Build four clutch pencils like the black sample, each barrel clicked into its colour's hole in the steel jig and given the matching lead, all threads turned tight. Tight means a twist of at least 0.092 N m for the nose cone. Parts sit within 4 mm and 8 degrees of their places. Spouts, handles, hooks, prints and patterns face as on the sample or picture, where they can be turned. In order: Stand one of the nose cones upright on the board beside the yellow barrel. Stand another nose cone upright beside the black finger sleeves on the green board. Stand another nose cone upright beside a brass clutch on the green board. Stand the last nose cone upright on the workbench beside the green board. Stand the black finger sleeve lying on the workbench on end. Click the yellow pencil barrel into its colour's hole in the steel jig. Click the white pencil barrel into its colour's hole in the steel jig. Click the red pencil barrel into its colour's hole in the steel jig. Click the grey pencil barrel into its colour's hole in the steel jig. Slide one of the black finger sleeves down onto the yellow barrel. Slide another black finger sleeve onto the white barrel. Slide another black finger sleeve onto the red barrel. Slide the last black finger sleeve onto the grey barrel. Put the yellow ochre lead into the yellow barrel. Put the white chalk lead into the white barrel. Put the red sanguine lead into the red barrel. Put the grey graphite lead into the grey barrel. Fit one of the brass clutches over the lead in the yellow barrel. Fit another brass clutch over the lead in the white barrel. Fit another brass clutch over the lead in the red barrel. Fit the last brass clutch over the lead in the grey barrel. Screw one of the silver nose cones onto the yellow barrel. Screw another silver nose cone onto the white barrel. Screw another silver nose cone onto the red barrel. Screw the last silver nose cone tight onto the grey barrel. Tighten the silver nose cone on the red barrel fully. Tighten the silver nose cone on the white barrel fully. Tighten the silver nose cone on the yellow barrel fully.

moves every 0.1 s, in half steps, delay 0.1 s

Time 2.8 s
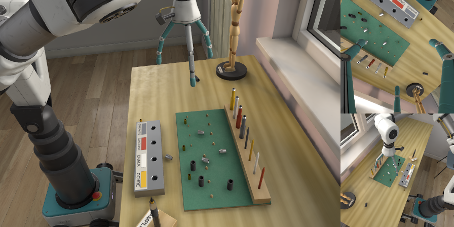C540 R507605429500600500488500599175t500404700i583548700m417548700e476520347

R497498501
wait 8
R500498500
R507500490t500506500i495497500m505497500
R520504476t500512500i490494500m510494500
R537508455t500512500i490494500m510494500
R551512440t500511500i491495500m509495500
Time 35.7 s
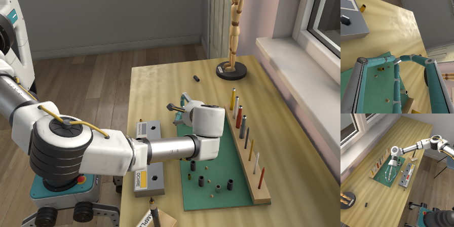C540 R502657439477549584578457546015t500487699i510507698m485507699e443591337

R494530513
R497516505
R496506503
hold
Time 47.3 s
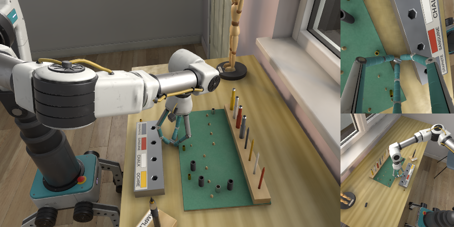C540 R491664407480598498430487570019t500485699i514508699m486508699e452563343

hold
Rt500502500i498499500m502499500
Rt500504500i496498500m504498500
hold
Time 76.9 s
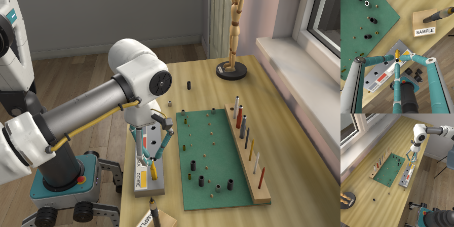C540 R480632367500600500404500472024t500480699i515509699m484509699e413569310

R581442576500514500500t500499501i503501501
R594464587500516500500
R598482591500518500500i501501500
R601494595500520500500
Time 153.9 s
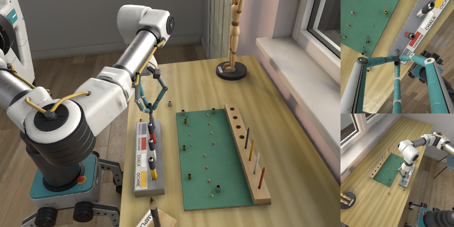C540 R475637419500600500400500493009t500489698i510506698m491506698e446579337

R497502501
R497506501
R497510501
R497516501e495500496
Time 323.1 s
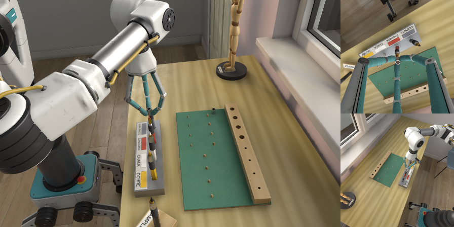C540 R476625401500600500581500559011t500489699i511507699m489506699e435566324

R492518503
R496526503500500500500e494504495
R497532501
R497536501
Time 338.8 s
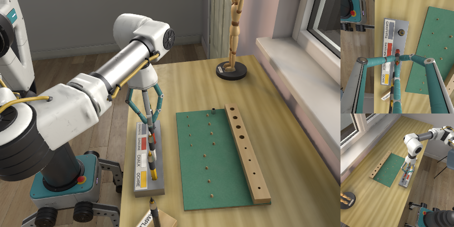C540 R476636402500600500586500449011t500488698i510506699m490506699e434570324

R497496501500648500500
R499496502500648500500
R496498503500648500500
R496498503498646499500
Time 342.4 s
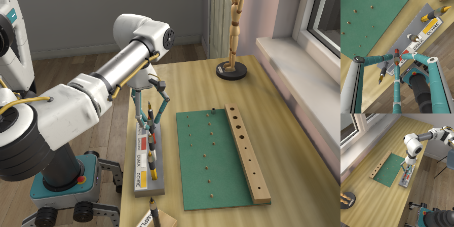C540 R475636402500600500410500456027t500480699i517510699m482510700e435570324

R499496502500344500500e495496496
R497496501500344500500
R497498501500342500500
R496498503500342500500
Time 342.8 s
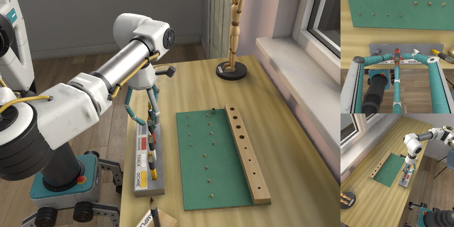C540 R476636402500600500477500403027t500480699i517510699m482510700e435569324

R499498502500342500500
R499498502500342500500e495496496
R499498502500344500500
R497498501500344500500
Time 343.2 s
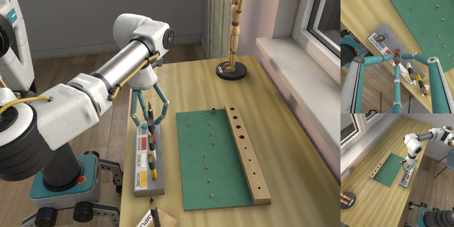C540 R476636402500600500562500421027t500480699i517510699m482510700e434569324

R496498503500344500500
R496498503500342500500t500501500i498499499m503499499
R497498501500342500500t500505499i493496498m508496498e496498498
R497498501500342500500t500501500i499499500m502499500
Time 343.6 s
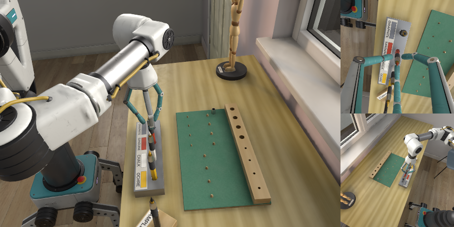C540 R475636402500600500600500498022t500482699i515509699m485508699e434569323

R499496502498344499500t500505498i494497498m506496498
R499498502498370499500t500500501i501501501m500500501
R498498504498416499500t500503501i498499501m502499501
Ri503501501m498502501
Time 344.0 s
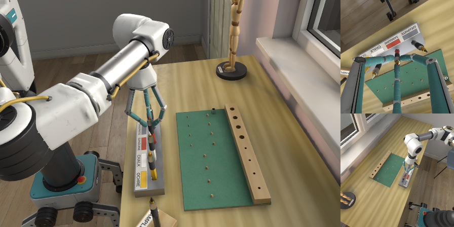C540 R476636402500600500574500567017t500484699i513508699m488507699e434569324

Rt500501500i501500500m501500500
Rt500505498i494496498m508496497
Rt500509497i487493496m514492495
Rt500510497i486492496m514492495
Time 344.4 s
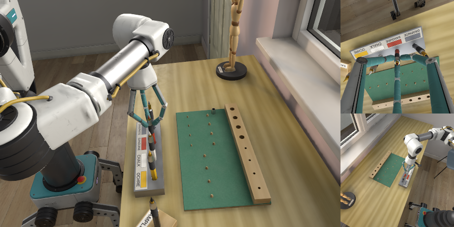C540 R476636402501600500570500572012t500487699i511506698m490506699e435569324

R497496501t500507498i491495497m511494496
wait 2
R497498501500546500500t500508497i489494496m512492495
R497498501500592500500e495496496
R497498501500630500500
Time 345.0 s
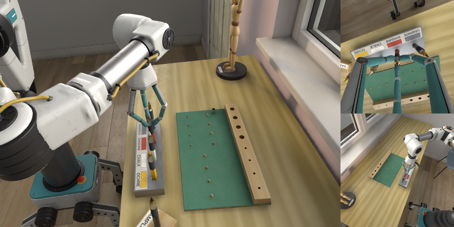C540 R476636402500600500578500563011t500488699i511506699m490506699e434569324

R497496501500642500500
R499496502500646500500t500510497i486493495m514491494
R499498502500646500500t500511496i484492493m516489493
R498498504500648500500t500513495i483490492m518488492e495500496
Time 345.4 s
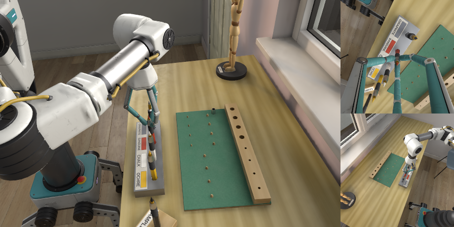C540 R476636402500600500599500489011t500488698i511506699m490506699e435569324

R496498503501648498500
R496496503501648498500i483491493m518489492
R496498503500646500500t500512496
R497498501500646500500
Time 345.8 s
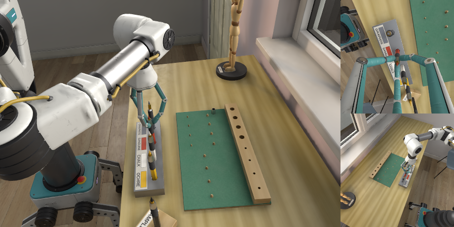C540 R475636402500600500558500419010t500488698i510506698m490506699e434569324

R499496502500646500500e498500499
R499496502500648500500
R499496502500648500500
R497498501500648500500
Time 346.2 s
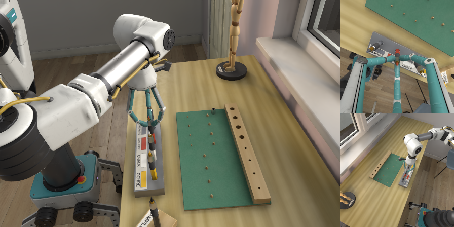C540 R476636402500600500479500402011t500488698i510506698m490506699e434570324

R496498503498648499500e497498496
R496498503498648499500
R496498503498648499500
R499498502500646500500
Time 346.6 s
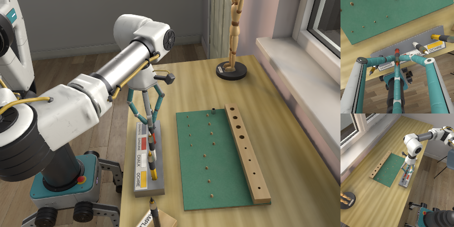C540 R475637402500600500413500450011t500488698i510506698m490506699e435570324

R497498501500646500500
R499498502500646500500
R497498501498648499500e495498496
R497498501498648499500
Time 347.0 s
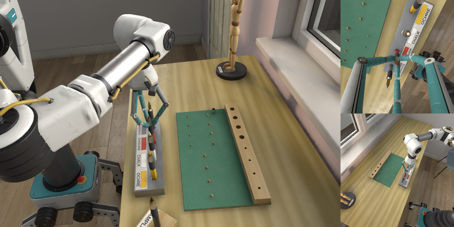C540 R476637402500600500405500530011t500488698i510506698m490506699e434570324

R497498501498648499500
R496498503500648500500
R499498502500648500500
R499498502500648500500e495500496
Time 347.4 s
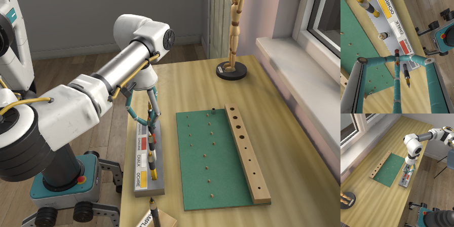C540 R475637402500600500459500591011t500488698i510506698m490506699e434571324

R499498502500640500500
R497496501501600498500
Rt500509497i487493495m513491494
R496496503500514500500t500503499i496497498m505497498
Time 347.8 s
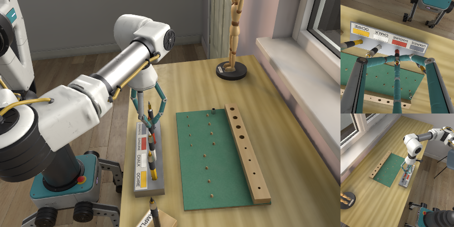C540 R476637402500600500528500596011t500488698i510506698m490506699e434570324

R496496503500486500500t500499500i501500500m499500500
R498496504500442500500t500499500i501501500m499501500
R499496502500396500500t500498500i501501500m499501500
R499496502498364499500t500498500i502501500m499501500
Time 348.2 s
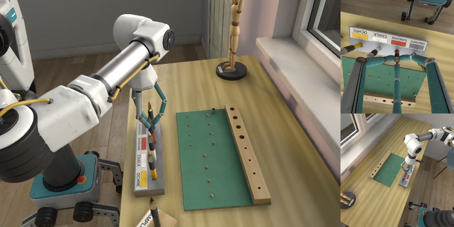C540 R475636402500600500515500599015t500486699i512507699m488506699e434571324

R499498502498350499500t500496500i503501500m497502500e497496496
R497498501498346499500t500498500
R497498501500344500500t500498500i503501500m497502500
R496498503500342500500t500499500i502502500m498502500
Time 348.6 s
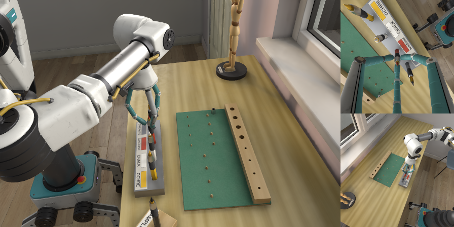C540 R476636402500600500437500577021t500483699i515508699m485508699e434570324

R496498503500342500500t500498501i502502501
R496498503500342500500m499501500e495496496
R497498501500344500500
R499496502500344500500
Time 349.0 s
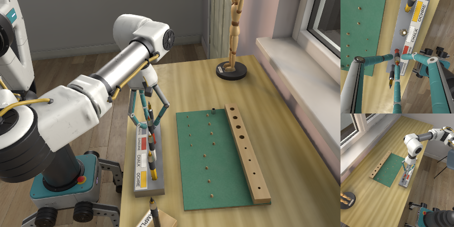C540 R475637402500600500400500499026t500481700i517510700m483510699e434570324

R499496502500344500500
R499496502500344500500
R497498501500344500500e495496496
R497498501500342500500
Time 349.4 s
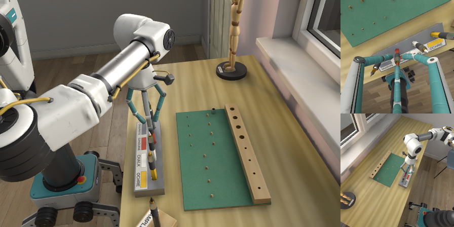C540 R476636402500600500437500422026t500480700i517510700m483510699e434570324

R497498501500342500500
R498496504500342500500
R498498504500344500500
R498498504500344500500e494496493
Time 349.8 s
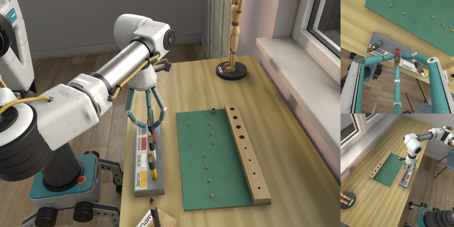C540 R475636402500600500522500402026t500480700i517510700m483510699e435570324

R497498501500344500500
R497496501500344500500
R497498501500342500500t500502500i498499500m501499500
R497498501500342500500t500505498i494496498m505497498
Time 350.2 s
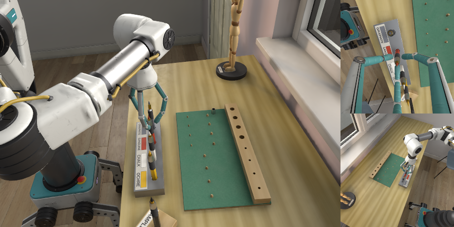C540 R475636402500600500589500455026t500480700i517510700m483510699e435569324

R497498501500342500500t500501500i499499500m501499500e496496498
R499498502500344500500
R498498504500352500500t500500501i500500501m499500501
R498498504500394500500t500504500i496498500m503498500
